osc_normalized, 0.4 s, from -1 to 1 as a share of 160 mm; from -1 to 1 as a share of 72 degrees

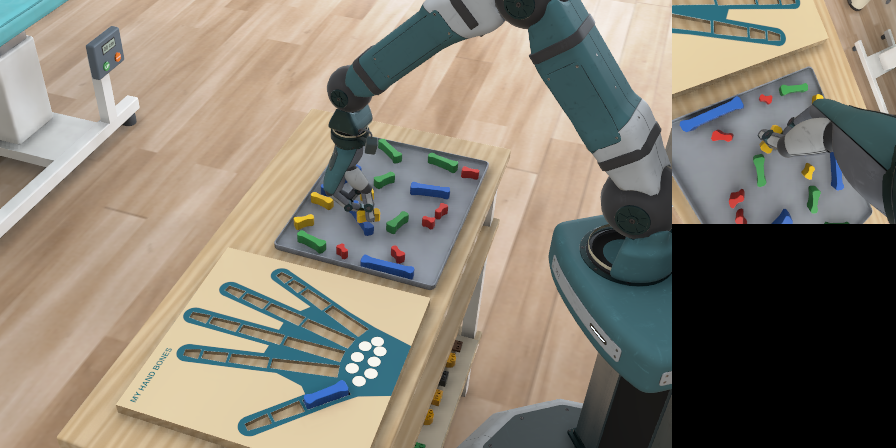R 373 -316 62, -59 14 -80, 78 -19 -60, 0, tips 47 46 119, 21 45 120, 5 41 64. Base. Camera 727 819 1001, -19 -75 -64, -97 25 0

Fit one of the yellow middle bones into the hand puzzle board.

[0.528, 0.300, 0.001, 0.002, -0.003, -0.226, 1.00, 0.000, 0.000, 0.000, 0.000, 0.000, 0.000, 0.000, 0.000, 0.000, 0.000, 0.000, 0.000]
